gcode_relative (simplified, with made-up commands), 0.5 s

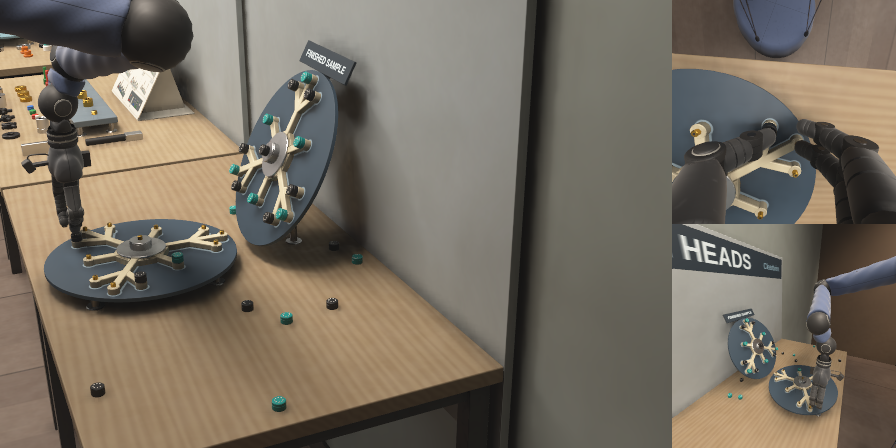R 502 -250 85, 4 7 -100, 49 87 8, 25, tips 0 -22 173, 15 26 178, -15 25 178. Base. Camera -594 -1781 822, 73 56 -39, 60 -80 -2

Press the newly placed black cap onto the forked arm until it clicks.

G91 G1 X4.7 Y4.1 Z34.2 A0.0 B0.0 C0.0 S36.5
M100 (thumb) 0.0 -4.1 3.0
M100 (base) 0.0 0.1 0.0
